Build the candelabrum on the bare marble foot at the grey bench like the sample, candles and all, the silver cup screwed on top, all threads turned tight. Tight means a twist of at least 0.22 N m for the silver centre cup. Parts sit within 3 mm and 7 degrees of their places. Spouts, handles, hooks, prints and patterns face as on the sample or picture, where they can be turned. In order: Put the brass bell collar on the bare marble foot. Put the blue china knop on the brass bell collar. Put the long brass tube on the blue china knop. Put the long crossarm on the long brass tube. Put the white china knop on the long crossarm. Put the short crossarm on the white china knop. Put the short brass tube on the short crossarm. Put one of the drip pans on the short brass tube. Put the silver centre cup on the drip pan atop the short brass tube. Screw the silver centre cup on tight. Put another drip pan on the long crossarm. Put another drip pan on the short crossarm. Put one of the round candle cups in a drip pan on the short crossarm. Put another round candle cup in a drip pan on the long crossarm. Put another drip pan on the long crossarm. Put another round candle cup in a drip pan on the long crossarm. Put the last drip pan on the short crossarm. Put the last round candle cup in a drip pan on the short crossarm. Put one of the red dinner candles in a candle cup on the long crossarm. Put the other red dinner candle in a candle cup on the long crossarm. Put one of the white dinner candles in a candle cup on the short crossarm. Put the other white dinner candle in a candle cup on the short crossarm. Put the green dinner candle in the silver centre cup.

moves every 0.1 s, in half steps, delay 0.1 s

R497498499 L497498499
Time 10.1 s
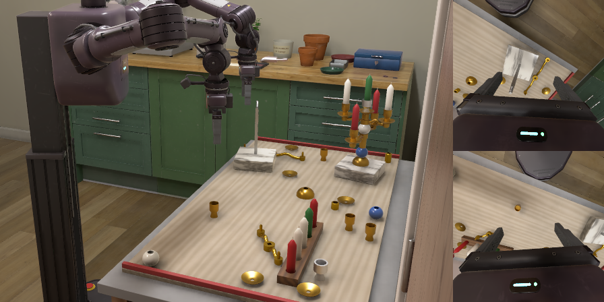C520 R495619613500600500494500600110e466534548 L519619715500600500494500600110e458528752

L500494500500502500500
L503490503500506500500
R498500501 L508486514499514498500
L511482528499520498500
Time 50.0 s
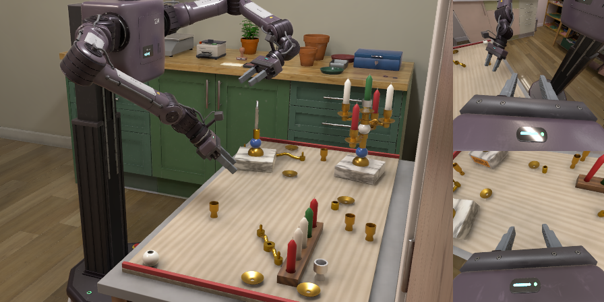C520 R509652635571571503504500400057e410563590 L518601707427545449443500582046e509539798

R494492500500504500500 L504498505500496500500
R489482494500508500500 L509498512500492500500
R486472480498516501500 L518500519500486500500
R486470463499524503500 L531506524500478500500
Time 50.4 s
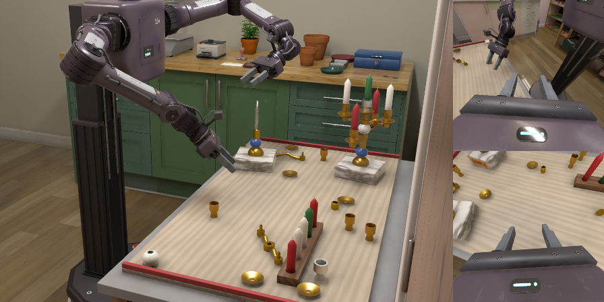C520 R508650634570571500499500400057e407562589 L520601709429545446440500580046e508540801

R489472444501530502500 L541518527500472500500
R491478428501536502500 L545528528500466500493
R494486423501538502500 L543536522500464500500
R495490420501536502500 L539542517500466500500
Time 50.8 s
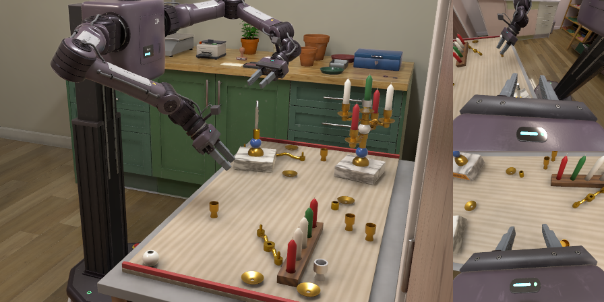C520 R506645619566572481472500404057e402560589 L530607714445545429421500561046e504547811

R492496419499536503500 L536548510502466499500
R488498419499536503500 L532550505501464497500
R484500420501536502500e509494501 L525552503499464498500
R480502420501538502500e513494499 L521552505500464500500
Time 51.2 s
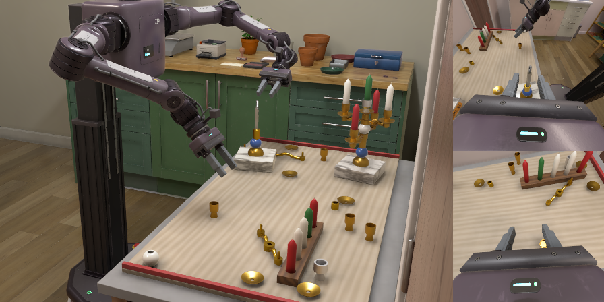C520 R504644603559573466450500414057e402559589 L537617716463545419409500542039e499555818

R476504421501538502500e511500500 L517554506502466499500
R471506421500536500500e504500500 L516554507502466499500
R466510423500536500500 L512554508500464500500
R461510423500536500500 L509554512500464500500
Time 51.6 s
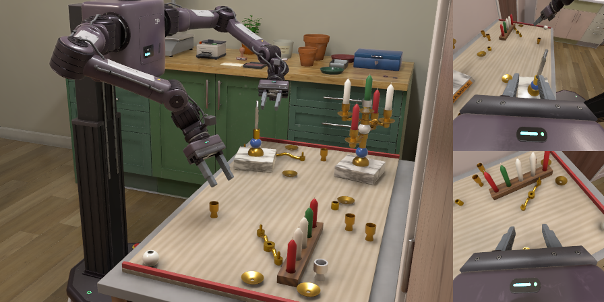C520 R499646585547574451427500431057e402559589 L541629717485546413401500516039e494561823

R456512425500536500500 L506552515502466499500
R451514429500538500500 L504550516502466499500
R447514430498538501500 L504550516502464499500
R445516431498536501500 L505550518502464499500
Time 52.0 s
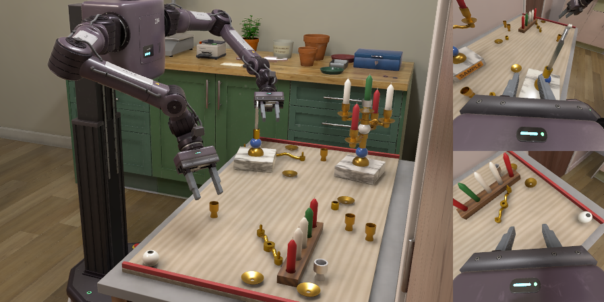C520 R487649567529574439409500458057e401560589 L543643720512547413401500486039e490565826

R442518434498536501500 L504548520502466499500
R439520436497536499500 L502548521502466499500
R437520437497536499500 L500548522500464500500
R433522438498536501500e511506500 L500548522500464500500
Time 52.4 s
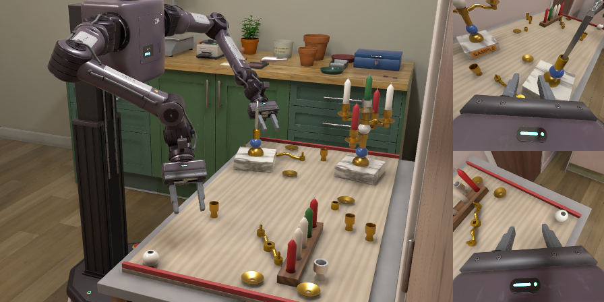C520 R476653554514573433402500481057e401562589 L544652724532548418407500464039e488569827

R436526439497536499500e520504501 L502546521503466501500
R437528438496536500500e522510500 L502544521503468501500
R442526445496532501500 L501540519500470500500
R453526456498528501500 L500534517500474500500
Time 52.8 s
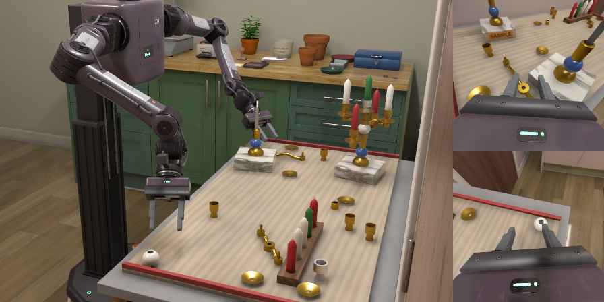C520 R462659540495572430400500508057e404564590 L545662728551550430419500441039e488574825

R469520471498518501500 L502524510500482500500
R482516486498510501500 L501514504500490500500
L501506502500494500500
R498500501
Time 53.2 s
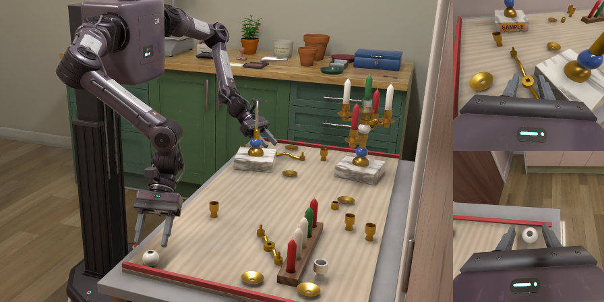C520 R456664534486571431402500520057e407566590 L545667730559550437427500431039e489577824

hold
hold
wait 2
L500498500
hold
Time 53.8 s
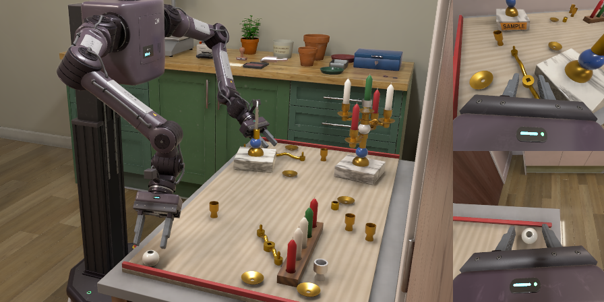C520 R456664534486571431402500520057e407566590 L545667730559550437427500431039e489577823

hold
L499498503
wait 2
L501506497
L504514494
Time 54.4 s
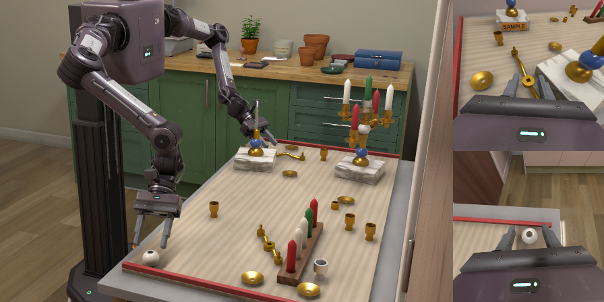C520 R456664534486571431402500520057e407566590 L546668729559550437427500431039e489578823

L509524490e520514475
L513530489e523518470
L511526489502502499500e514522475
L504518494
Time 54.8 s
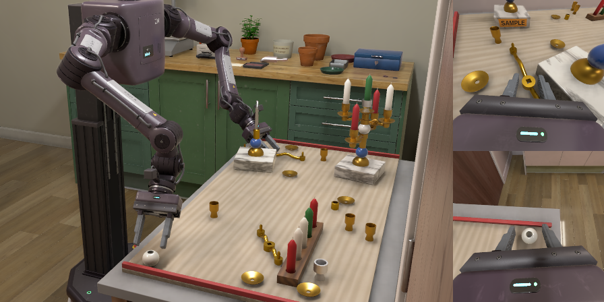C520 R456664534486571431402500520057e407566590 L549674727559550437427500432039e493581818

L499508498500500500500
hold
hold
L497500499500500500482
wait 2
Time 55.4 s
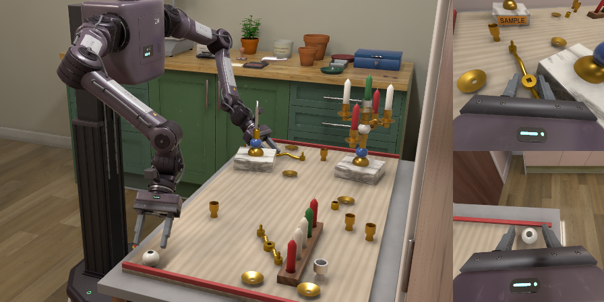C520 R456664534486571431402500520057e407566590 L549675727559550437427500432039e493582818

hold
hold
hold
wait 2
L500490500500502500500
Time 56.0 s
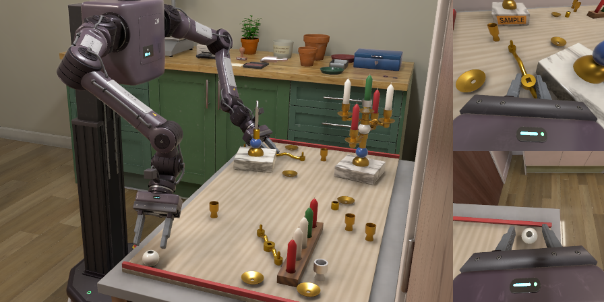C520 R456664534486571431402500520057e407566590 L548675726559550437427500432029e493582818

L500478500500506500500
L502460499500514500500
L499446498500524500500
L499432498499530498500
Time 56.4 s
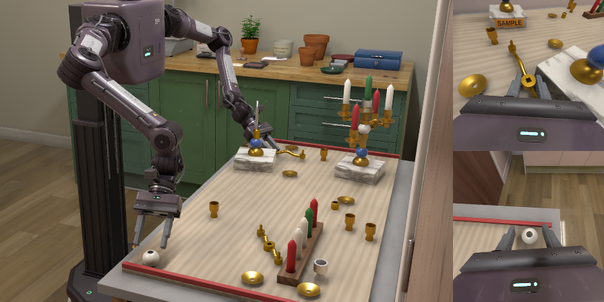C520 R456664534486571431402500520057e406566590 L548668726552551431420500440029e492577821

L499426496497534499500
L500424494498536501500
L503424490500536500500
L505424485500536500500
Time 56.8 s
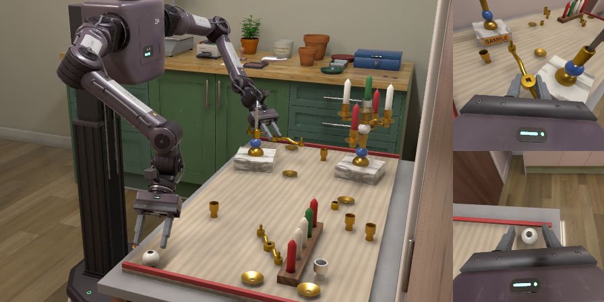C520 R456664534486571431402500520057e407566590 L549654725534550421408500460029e490568826

L504424483499536498500
L505422481499536498500
L507422478498536501500e525474482
L505422474498536501500
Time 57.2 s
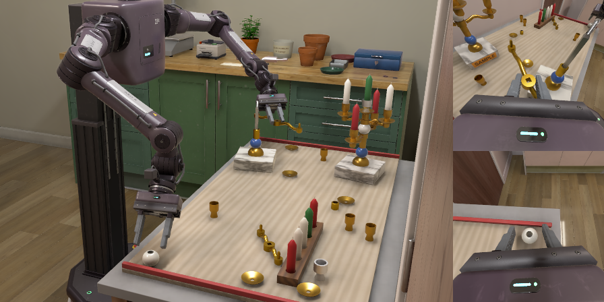C520 R456664534486571431402500520057e406566590 L550638721511550414401500487029e492562825

L504422471500536500500
L498420468499536498500
L491420467499536498500
L476424466500536500500
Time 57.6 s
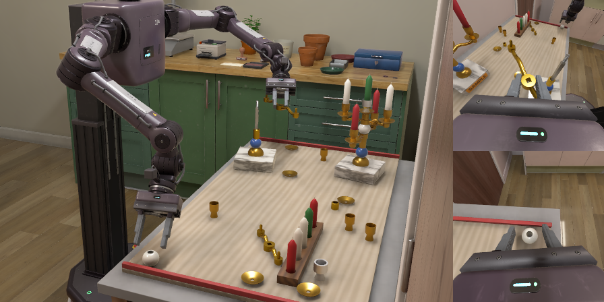C520 R456664534486571431402500520057e406566590 L550621714487550414401500515029e499556818

L459430467500536500500
L438448473498536501500
L423466478498536501500
L423492483500534500500
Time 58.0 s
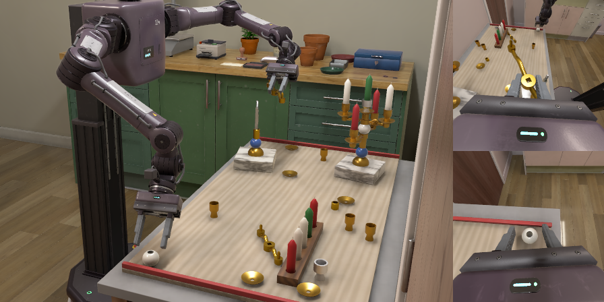C520 R456664534486571431402500520057e406566590 L540608707464550421409500542029e503550812

L437510486500528500500
L460520492498518501500
R499498503 L482518498498512501500
L494510502
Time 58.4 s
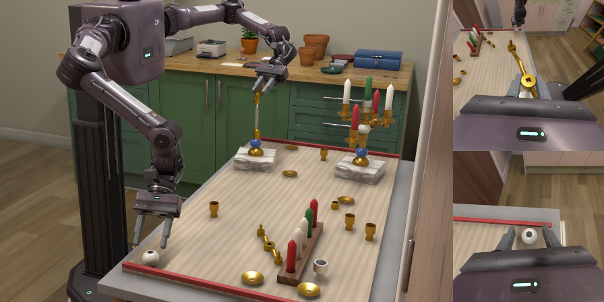C520 R456664534486571431402500520057e406566590 L528611704449550430419500559029e506550808

hold
hold
hold
hold
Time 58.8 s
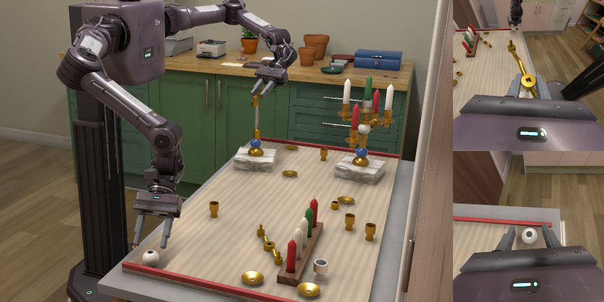C520 R456664534486571431402500520057e406566590 L528612704449550430419500559029e506550807

hold
R499500503 L497504503500502500500
R499502503 L497510503500504500500
R498506501 L499518503500504500500
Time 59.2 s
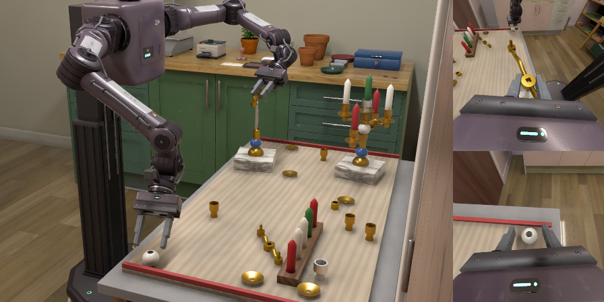C520 R456664534486571431402500520057e406567590 L528613704448550431420500560029e507550806

R498510501 L499524503
R499514503 L497528503
R499516503 L499532503
R499518503 L499532503
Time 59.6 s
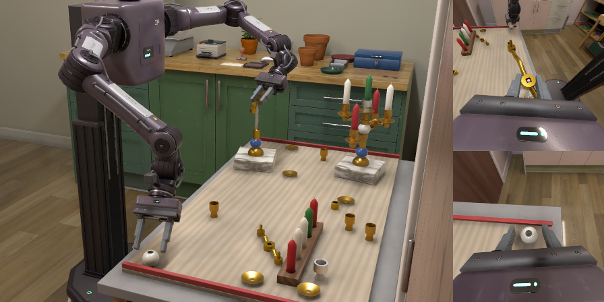C520 R456668534486571431402500520057e408568590 L528619704447550432421499561029e508552804

R498520501 L499538503
R498520501 L501554504
R501516502500502500500 L501566504
R501512502e521506505 L501564504
